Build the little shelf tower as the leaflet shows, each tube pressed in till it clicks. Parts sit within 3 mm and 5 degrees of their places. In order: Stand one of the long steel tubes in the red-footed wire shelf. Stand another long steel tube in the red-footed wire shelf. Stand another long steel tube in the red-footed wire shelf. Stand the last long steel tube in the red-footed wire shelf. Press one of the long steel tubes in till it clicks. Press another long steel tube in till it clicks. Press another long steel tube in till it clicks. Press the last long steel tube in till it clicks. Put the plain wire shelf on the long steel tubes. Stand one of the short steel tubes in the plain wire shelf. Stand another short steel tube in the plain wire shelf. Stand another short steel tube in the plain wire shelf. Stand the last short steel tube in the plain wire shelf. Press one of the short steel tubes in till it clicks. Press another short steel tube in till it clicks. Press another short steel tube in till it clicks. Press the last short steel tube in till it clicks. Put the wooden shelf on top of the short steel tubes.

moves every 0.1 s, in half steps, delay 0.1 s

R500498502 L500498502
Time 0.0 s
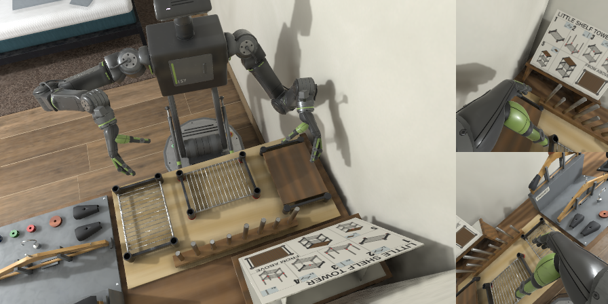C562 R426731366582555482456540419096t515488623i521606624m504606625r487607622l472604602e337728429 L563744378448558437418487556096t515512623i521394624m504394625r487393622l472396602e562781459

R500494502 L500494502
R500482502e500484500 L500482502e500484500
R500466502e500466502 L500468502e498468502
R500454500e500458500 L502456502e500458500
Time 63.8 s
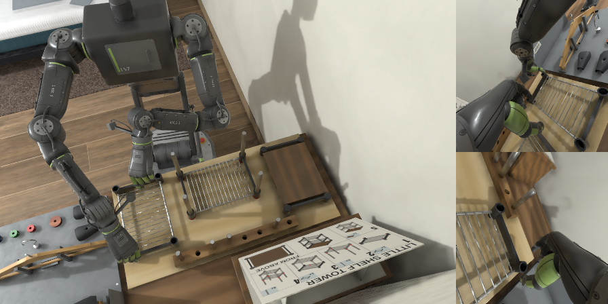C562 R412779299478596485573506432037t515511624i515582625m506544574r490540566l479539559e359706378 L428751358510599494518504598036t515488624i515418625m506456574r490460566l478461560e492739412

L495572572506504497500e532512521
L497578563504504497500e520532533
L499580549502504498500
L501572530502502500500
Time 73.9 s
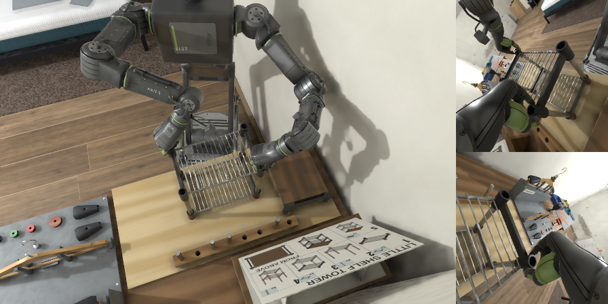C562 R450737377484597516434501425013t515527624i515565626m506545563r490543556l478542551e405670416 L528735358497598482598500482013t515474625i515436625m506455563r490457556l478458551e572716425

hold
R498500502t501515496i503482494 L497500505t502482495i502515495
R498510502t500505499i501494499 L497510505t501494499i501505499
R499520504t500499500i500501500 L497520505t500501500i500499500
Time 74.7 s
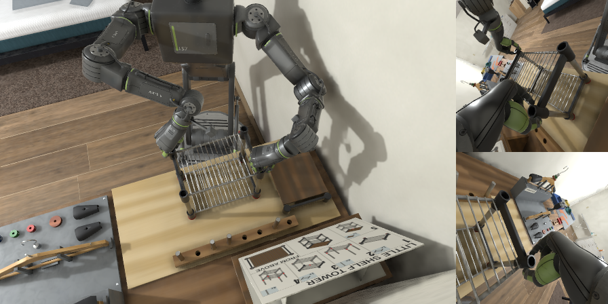C562 R450738376484597516434501425022t515521624i515572626m506545563r490542556l478542551e405671415 L528737358497598482598500483022t515480625i515430626m506456563r490458556l478458551e572717425

R498452490488504490500t500494500i500507500m500500506r500498507l501498506 L499442496503484504500t500506500m500501509r500502507l500501504
R495462483483508483500i500501500m500500506r500499503l500499503e479482510 L496450489505474505500t501500500l500501502
R492476479478510482500m500500505l500500503 L495460485505470507500t500498500m500500504r500500504l501503504
R493486481478510480500m500499504r500500502l500500502 L497470482506468509500r500500502l501502503
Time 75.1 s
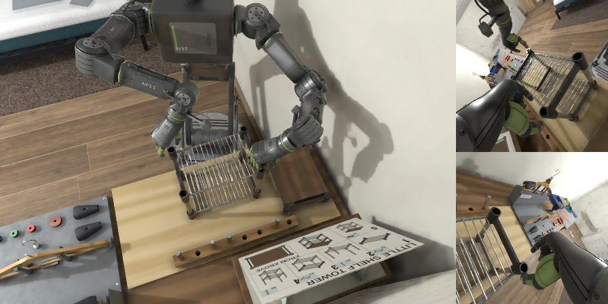C562 R450730372495600504430499429031t515515624i515578625m506544572r490541562l478540556e400667417 L527726356495599485600505499031t515485625i515421626m506457572r490460563l478460556e572713423

R493492485481508483500 L497476482506466509500r500500502l501501503
R494496489486506488500m500500501 L496476480506464509500m500500501r500500502
R497498496493502493500m500500501r500500502l501500501 L496478480506466509500r500500502
Rr500500502 L497478482508466509500l500500501
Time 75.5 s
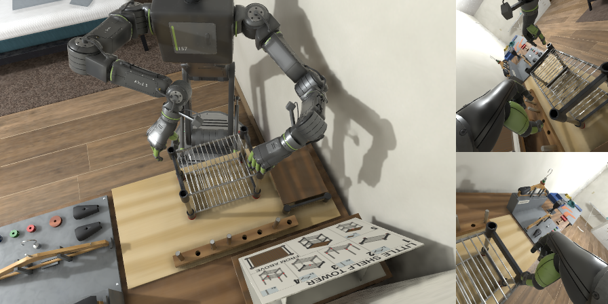C562 R450729369504600494427499432031t515515624i515578625m506544574r490541564l478540558e396668418 L527721351492599488596511526031t515485625i515421626m506457574r490459566l479461558e572712423

L497480482507464507500
Rr500500501l500499501 L496478480505464507500
L494478481506466509500
L495478483506466509500
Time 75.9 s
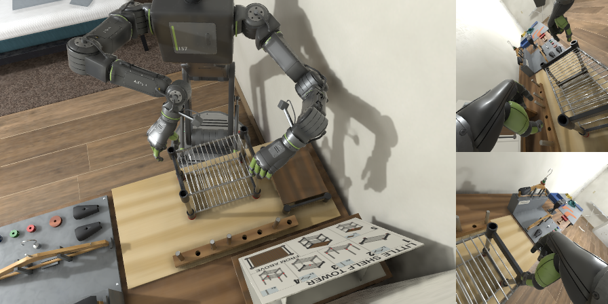C562 R450729369505600494427499432031t515515624i515578625m506543574r490540565l478539559e396668418 L527717347488599491584515551031t515485625i515421626m506457574r490460566l479462559e572711423

L495478483506464509500e502492500
Rl501500500 L497478482506464509500e502488498
L497478482506466509500
L494478481505466507500
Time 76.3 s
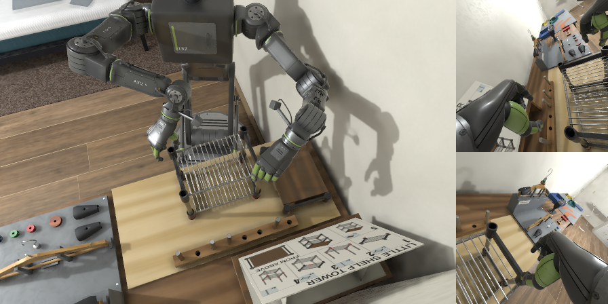C562 R450729369505600494427499432031t515515624i515578625m506543574r490540566l479539560e396667418 L526713342483598492566518573031t515485625i515421626m506457574r490460566l479462559e572709423

L494478481505464507500
L495478483506464509500
L497480482506466509500
L497480482506468509500
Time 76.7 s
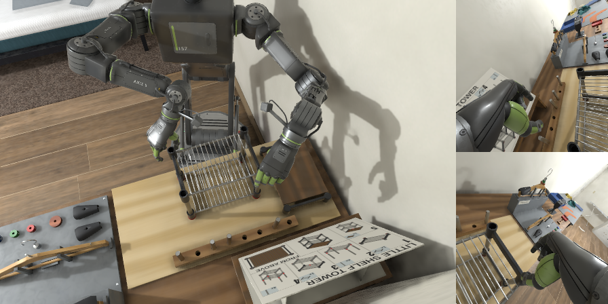C562 R450729369505600494427499432031t515515624i515578625m506543574r490541566l479539560e396668418 L526708337478597492543517589031t515485625i515421626m506457574r490460566l479462559e571707421

L496482487505474507500
L497486492503480504500
L498492498
L498496500500496500500
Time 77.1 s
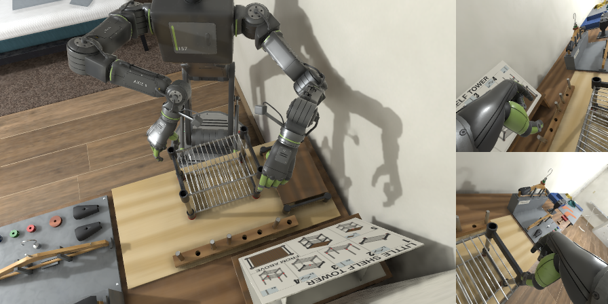C562 R450729369505600494427499432031t515515624i515578625m506543574r490541566l479539560e396668418 L525706335476597491529516594031t515485625i515421626m506457574r490460566l479462559e569706420

hold
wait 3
R496498503 L497496505
L495496507
R496498501
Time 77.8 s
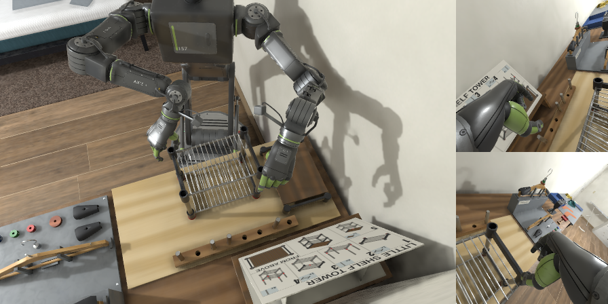C562 R450729369505600494427499432031t515515624i515578625m506543574r490541566l479539560e396668418 L525706335476597491528516595031t515485625i515421626m506457574r490460566l479462559e569706420

hold
L498498502
hold
B501497504
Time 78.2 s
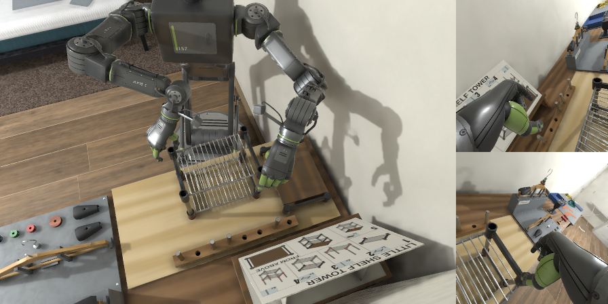C562 R450729369505600494427499432031t515515624i515578625m506543574r490541566l479539560e396668418 L525706335476597491528516595031t515485625i515421626m506457574r490460566l479462559e569706420

B506489514
B513477529
B519466544
B524457556
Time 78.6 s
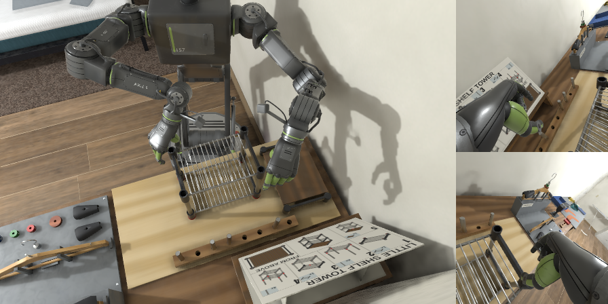C562 R452729363505600494433499426031t515515624i515578625m506543574r490541566l479539560e393668408 L530706336476596489520516597031t515485625i515421626m506457574r490460566l479462559e566706423

B528451563
B530449567
B531448569
B530451566
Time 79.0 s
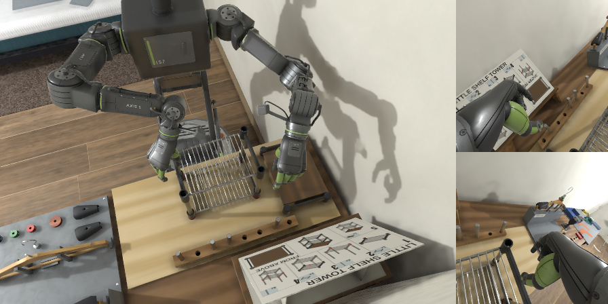C562 R456729348506600496449500414031t515515624i515578625m506543574r490541566l479539560e391668381 L537706337479597485500516599031t515485625i515421626m506457574r490460566l479462559e556706431

B527455560
B521463549
B515472536
B509483522
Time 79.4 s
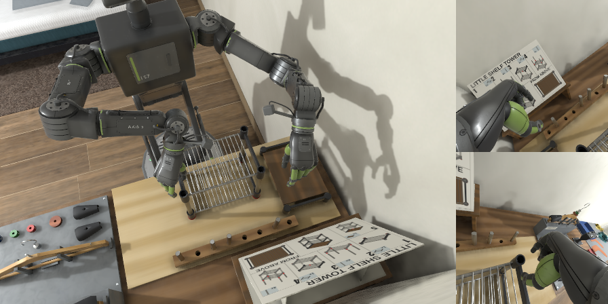C562 R461730339507600497462500407031t515515624i515578625m506543574r490541566l479539560e392668364 L544706340482597482486516598031t515485625i515421626m506457574r490460566l479462559e550706436

hold
hold
hold
hold
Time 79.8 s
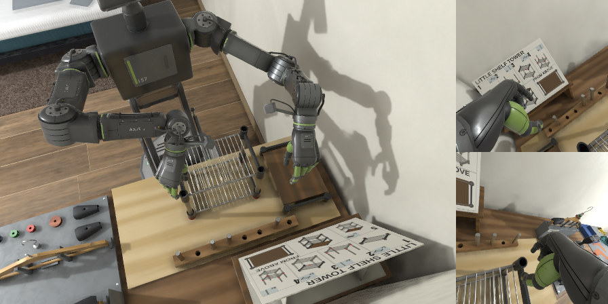C562 R464729339507600496464499407031t515515624i515578625m506543574r490541566l479539560e393667359 L546706342482597481484516597031t515485625i515421626m506457574r490460566l479462559e548706437

hold
hold
hold
hold
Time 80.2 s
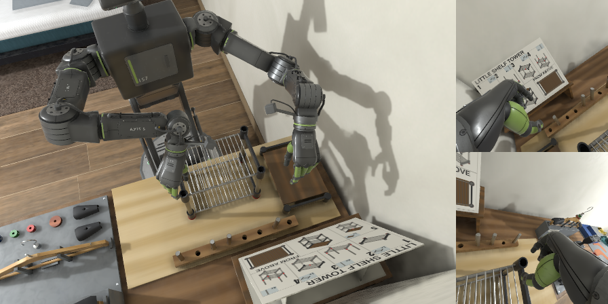C562 R463729338507600497464499407031t515515624i515578625m506543574r490541566l479539560e393668359 L545706341482597481484516597031t515485625i515421626m506457574r490460566l479462559e548706437

hold
hold
R480500479499496492500t500505500i500495500
R461504454497490482500
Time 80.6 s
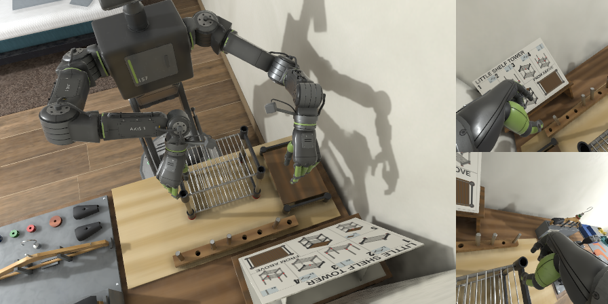C562 R463729338507600496465499406031t515515624i515578625m506543574r490541566l479539560e393668359 L546706341482597481484516597031t515485625i515421626m506457574r490460566l479462559e548706437

R452510436497484474500t500505500i500495500
R457516429497478472500t500501500i500499500
R473524430497476472500t500506499i501493499m500500499r500500499l500500499e420540496
R492534432497474474500t500502500i500497500m499500500r500500501l500501500e441542498
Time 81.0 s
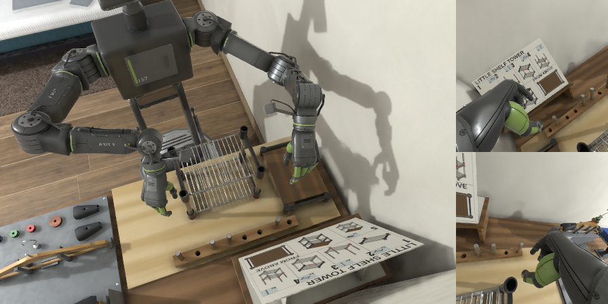C562 R455733321529596498480504402023t515520624i515573625m506543574r490540565l479539560e370675356 L545706341482597481484516597031t515485625i515421626m506457574r490460566l479462559e548706437

R515544438496470476500t500508499i501491499m500500498r500500499l500501498
R535554447496468478500t499499501i499503501m500500501r500500501l500500501
R553562454496468480500
R566566460497468484500t500496501
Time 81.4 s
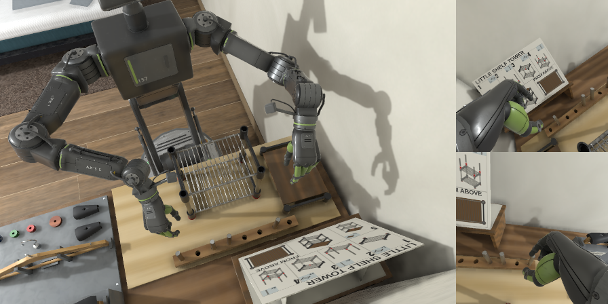C562 R460743310542591504501503400017t515524624i516569625m506543573r490540566l478539559e366684355 L546706341482597481484516597031t515485625i515421626m506457574r490460566l479462559e548706437

R571570465498470486500e563556489
R570568471496472487500e570554494
R556560484496482491500e561544499
R538548497499492496500
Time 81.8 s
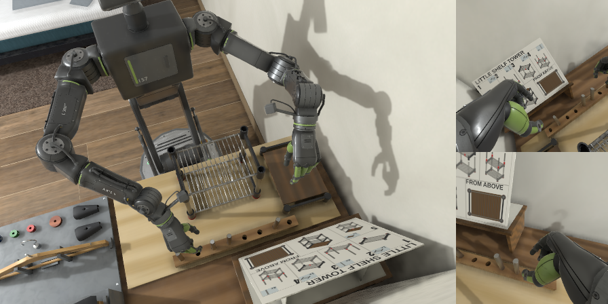C562 R475759303549587512524501403022t515521625i515572626m506543575r490540566l478539560e377696353 L546706341482597481484516597031t515485625i515421626m506457574r490460566l479462559e548706437

R521526504
R507508505500500498500
hold
hold
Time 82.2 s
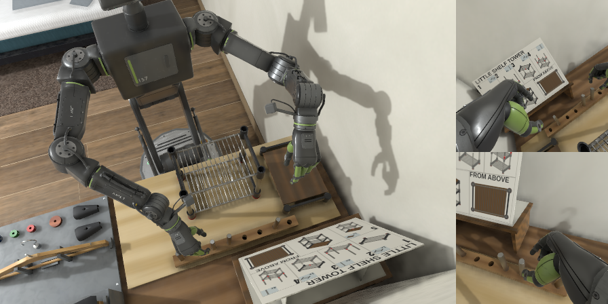C562 R480764303549586513526500403022t515521625i515572626m506543575r490540566l478539560e383700354 L546706341482597481484516597031t515485625i515421626m506457574r490460566l479462559e548706437

R503510504t500504499i500497499
R511526504t500503500
R515532505
R515532505i500499500
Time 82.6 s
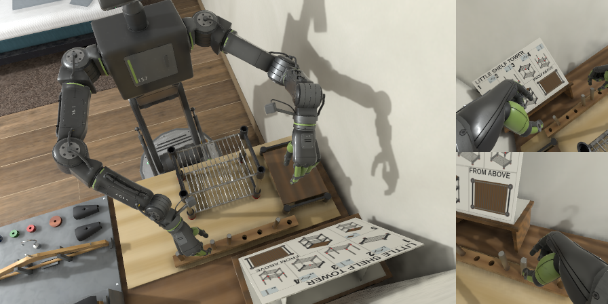C562 R481768303550586513526500403018t515524624i515570625m506543575r490540566l478539560e385702354 L546706341482597481484516597031t515485625i515421626m506457574r490460566l479462559e548706437

R516528507
R514526508
R507512505
hold
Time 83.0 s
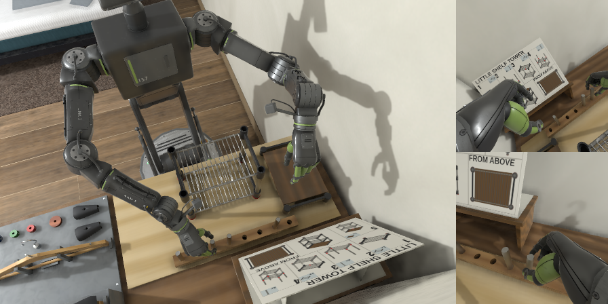C562 R485774304549586514526500403018t515524625i515570625m506543575r490540566l478539560e390707355 L546706341482597481484516597031t515485625i515421626m506457574r490460566l479462559e548706437

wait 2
R496498503
Rt500506499i500496500 Lt500495500i500505500
hold
Rt500506500i500496500 Lt500495500i500505500
Rt500504500i500496500 Lt500496499i500504499l500499500
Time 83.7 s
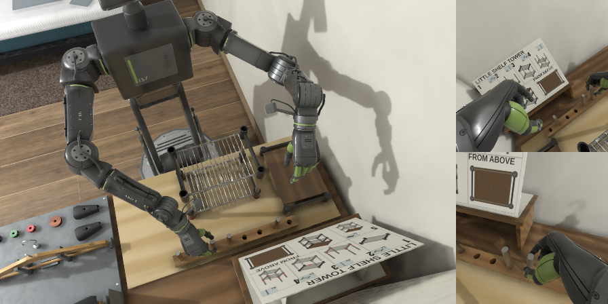C562 R485774304550586513526500403011t515529624i515567625m506543575r490540566l478539560e390707355 L546706341482597481484516597025t515481625i515425626m506457574r490460566l479462559e548706437

Rt500503500i500496500 Lt501491498i501509498m500500498r500500498l500499499
Rt500504500i500496500 Lt500497499i500504499m500499500r500500499l500499500
Rt500504500i500496500 Lt501493499i501508499m500500498r500500498l501500499
Ri500496500 Lt499504501i499496501m500500501r500500501l501500501
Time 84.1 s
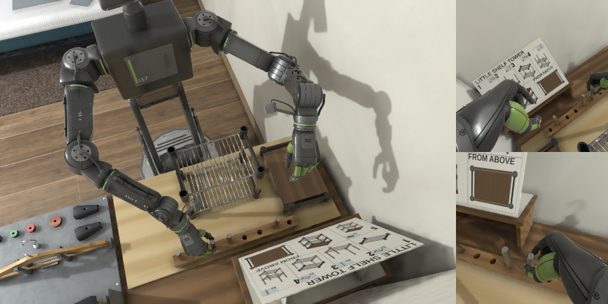C562 R485774304550586513526500403006t515532624i515563625m506543575r490540566l478539560e390707355 L546706341482597481484516597015t516474623i516432624m507457573r490460565l478461559e548706437

Rt500502499i500498499
Rt500507497i501493497m500500498r500500498l501500498 Ll500500501
Rt501513496i502488496m500500497r500500497l501500497
Rt501515495i502486495 Lt500501500
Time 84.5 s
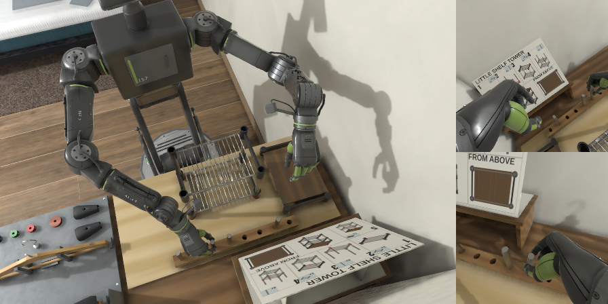C562 R485774304550586513526500403004t515533624i515561625m506543574r490540566l479539560e390707355 L546706341482597481484516597020t515477624i515429625m507457574r490460566l479461559e548706437

Rm500500497r500500497l501500497
Ri502486495m500500497r500500497
Rt501515495m500500497l501500498
Rt502515495m500500497r500500497l500500498
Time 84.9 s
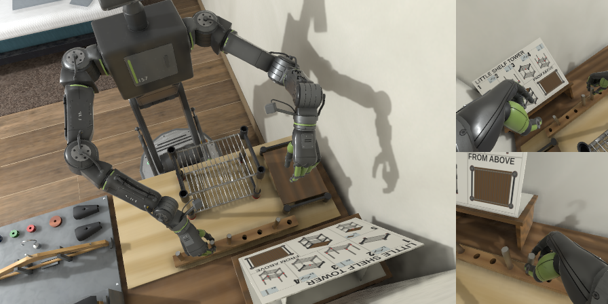C562 R485774304550586513526500403002t515535624i516560625m506544570r490540561l479539555e390707355 L546706341482597481484516597021t515478624i515428625m507457574r490460566l479461559e548706437

Ri503485495m500500497l500500498
R498496502m500500497r500501497l500500498
Rm500500497r500501497l500501498
hold
R496492503m500500497r500501498l500501499
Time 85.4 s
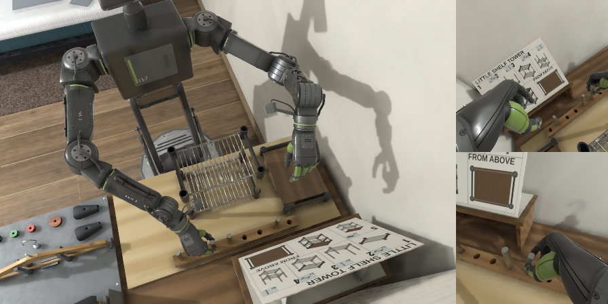C562 R485774304550586513526500403002t515535624i517560625m507544566r490541558l479539553e390707355 L546706341482597481484516597021t515478624i515428625m507457574r490460566l479461559e548706437

R497468505
R497440505e493462493
R495418507500498500500m500501499r499501499l500501499 L496496503
R492404514500496500500
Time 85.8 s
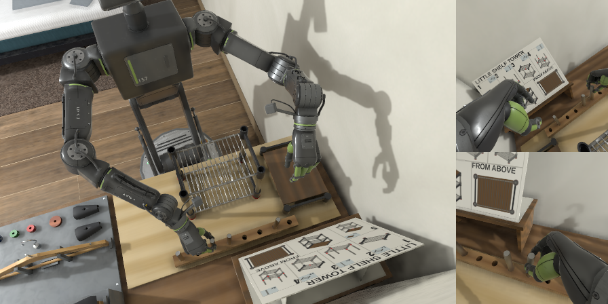C562 R485768304550586513526500403002t515535624i517560625m507544563r490541557l478540552e389703355 L546706341482597481484516597021t515478624i515428625m507457574r490460566l479461559e548706437

R489400530500492500500
R483402544500486500500e461444499
R481404550500484500500
R479406553500482500500 L494498501500498500500
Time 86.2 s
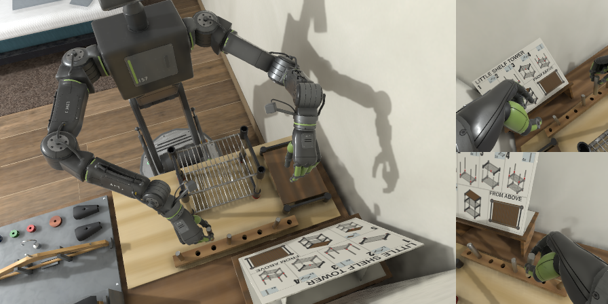C562 R483744311549586516533500406003t515535624i517560625m507545563r490542556l478541551e378688354 L546706341482597481484516597021t515478624i515428625m507457574r490460566l479461559e548706437

R479408555500480500500 L482504499500490500500
R480408556500480500500 L463512498500482498500
R475414563502480500500e463462511 L447518497500472498500
R470422570502476500500t503516495r500501500e460466513 L434522494500466500500
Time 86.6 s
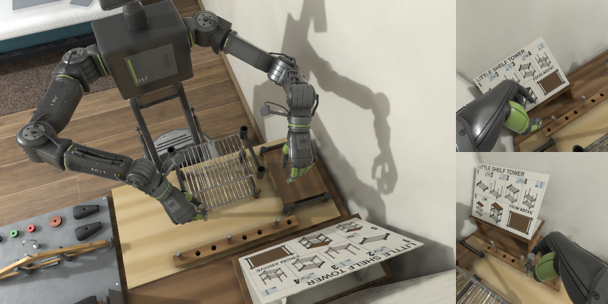C562 R478724323546586523546499411003t515535624i517560625m507545563r490542556l478541551e369679356 L541708340485597480474516595021t515478624i515428625m507457574r490460566l479461559e547709437

R463432578500474500500e454476514 L425526491502464500500
R460446584500472500500 L421532488502464498500
R455460589500470500500 L416540483502466498500
R453474592502468502500 L413548477504470497500
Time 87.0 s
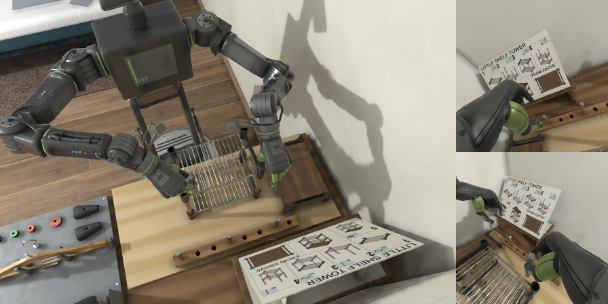C562 R470710341540586531562499422003t516535624i517560625m507545563r490543556l478541551e357675359 L525715337492597477449515585021t515478624i515428625m507457574r490460566l479461559e541713429

R452486596502466500500e452510515 L413554469505482495500
R450500596500468500500e452510517 L423558465507498495500
R450506596500468500500e454516516 L438560462509514494500
R454508594502468500500e460520515 L454560461509528492500
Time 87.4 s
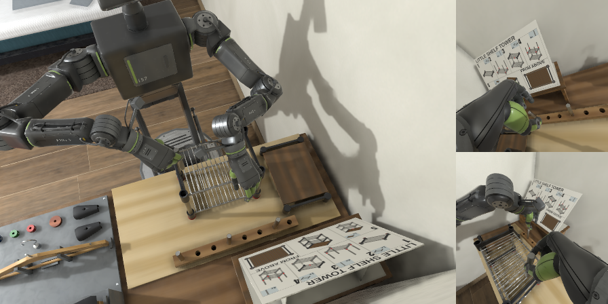C562 R458709362531586540579499439003t516535624i517561625m507545563r490543556l478541551e346677362 L507728329497598482443513581021t515478624i515428625m507457574r490460566l479461559e530716418

R463506576502474502500e470516512 L474550466507534495500
R474506558502482502500e479508510 L487542472506536497500
R487502531502490500500 L493534475506538497500
R498500511500496500500 L495534474506538497500
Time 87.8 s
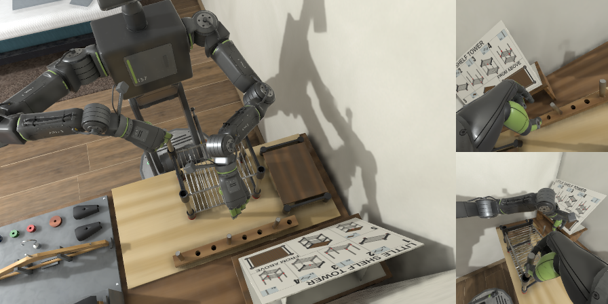C562 R450710376524586545588500453003t516535624i517560625m507545563r490543556l478541551e340679365 L502740322497599489465510593021t515478624i515428625m507457574r490460566l479461559e527718416

L495530474506538497500
L496532476506536497500
L495532474504536497500
L496532476505536495500
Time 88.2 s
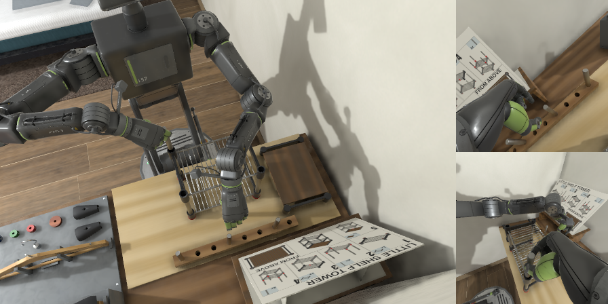C562 R450710377524586545589500454003t516535624i517561625m507545563r490543556l478541551e341679365 L501746316497600494490506599021t515478624i515428625m507457574r490460566l479461559e524718414

L494536477505536495500
L494544477506534497500
L497548484504526497500
L499546492500516498500
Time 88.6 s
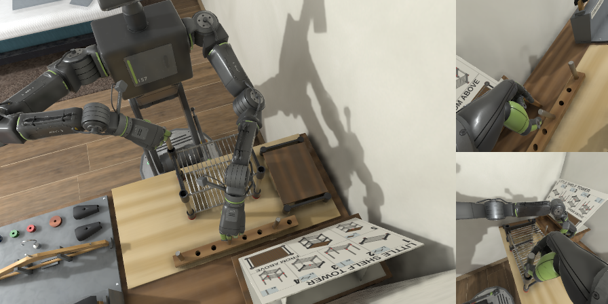C562 R450710377524586545589500454003t516535624i517561625m507545563r490543556l478541551e341679365 L499757310499600500519500598021t515478624i515428625m507457574r490460566l479461559e515717408

L500530500
hold
L501498504500500500500
L501498504
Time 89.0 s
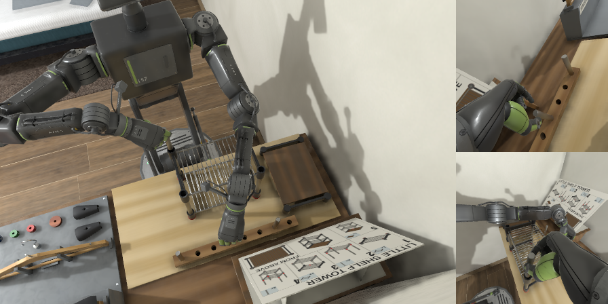C562 R450710377524586545589500454003t516535624i517561625m507545563r490543556l478541551e341679365 L499762309500600500524500597021t515478624i515428625m507457574r490460566l479461559e513718408

hold
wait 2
R503498504 L503496504
R505498505 L505496505
Rt503515495
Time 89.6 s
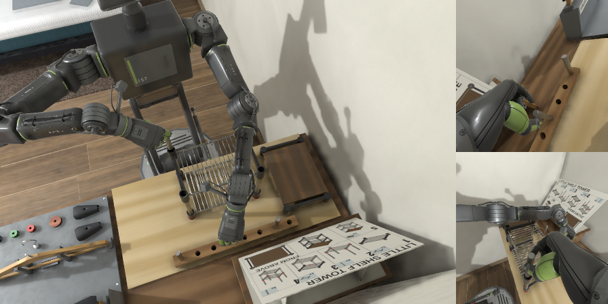C562 R450710376524586545589500454003t516535624i517561625m507545563r490543556l478541551e341679365 L499762309500600500524500597021t515478624i515428625m507457574r490460566l479461559e513718408

hold
hold
Rl501499502
hold
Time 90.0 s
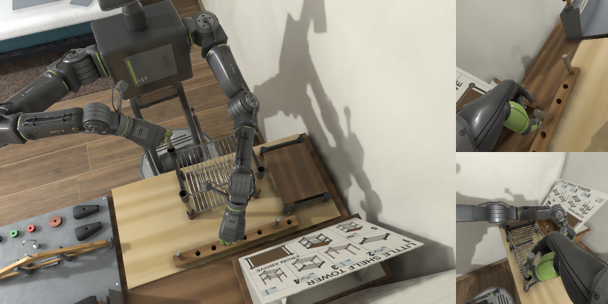C562 R450710377524586545589500454003t517535624i517560625m507545563r490543556l478541551e341679365 L500762309500600500524500597021t515478624i515428625m507457574r490460566l479461559e513718408

hold
Rl501499501
hold
Rl501499501
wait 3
L503506504t500498500i500502500
R500500502 L505516503t501492499i501507499m500500499r500500498l500500499
R502502500 L505522503t500497500i500502500m499500500r500501500l501500500
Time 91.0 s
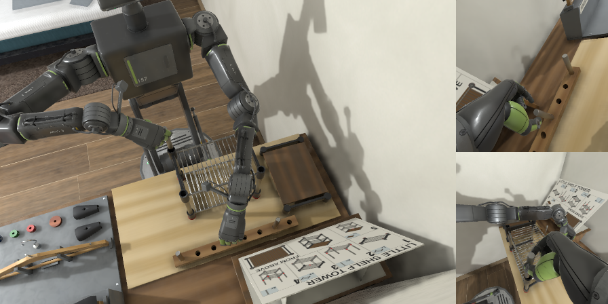C562 R450710377524586545589500454003t517535624i517560625m507545563r490543556l479539553e341679365 L500763309500600500524500597020t515477624i515429625m507457574r490460566l479461559e513718408

R502504498 L505524503t501491499i501508499m500500498r500500498l500500499
R502506500 L503524504t500502501i500498501m500500501r500500501l500500501
R500508502 L503524504
R500510502 L501520504i499496501
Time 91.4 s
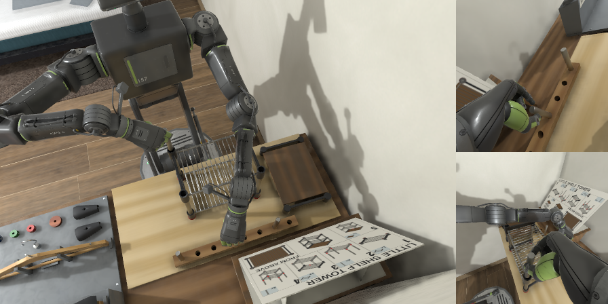C562 R450712376524586545589500454003t517535624i517560625m507545563r490543556l479539553e341680364 L501769309500600500524500597012t516472624i516433625m506457573r490460565l479461559e511720408

R501512504 L501516504
R501508504
L501500504
hold
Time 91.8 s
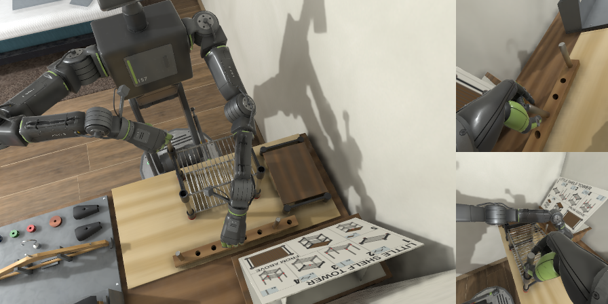C562 R450714376524586545589500454003t517535624i517560625m507545563r490543556l479539553e341681364 L501772309500600500524500597017t515475625i515431626m506457574r490460566l479461560e511721408

hold
R502512502t501511496i501489496l500499501 Lt500493500i500506500
R502524502t500504499i500496499
R503518504t500499500i500501500l500501500 Lt499493500i500507500
